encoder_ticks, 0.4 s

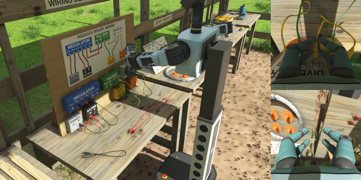R joints 90 110 -108 133 76 -73 -75, 300 -403 236, 6 2 -100, -18 98 1, 36, tips 19 -26 131, 19 26 131, -19 26 131, -19 -26 131. L joints 69 1 -77 56 65 -87 -37, 541 -14 209, 2 0 -100, -1 100 0, 10, tips 19 15 131, 19 -12 130, -19 -15 130, -19 15 130. Torso joints 856. Base. Camera -415 1304 992, 50 -71 -49, -83 -56 -2
3072,3297,814,3561,2917,1221,1192,36,19,-26,131,19,26,131,-19,26,131,-19,-26,131,2837,2064,1169,2686,2793,1057,1628,10,19,15,131,19,-12,130,-19,-15,130,-19,15,130,856,0,0,2048

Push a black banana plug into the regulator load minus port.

3071,3297,813,3563,2916,1221,1193,36,19,-26,131,19,26,131,-19,26,131,-19,-26,131,2808,2255,1182,3043,2805,979,1761,34,19,26,131,19,-26,131,-19,-26,131,-19,26,131,856,-1,0,2048
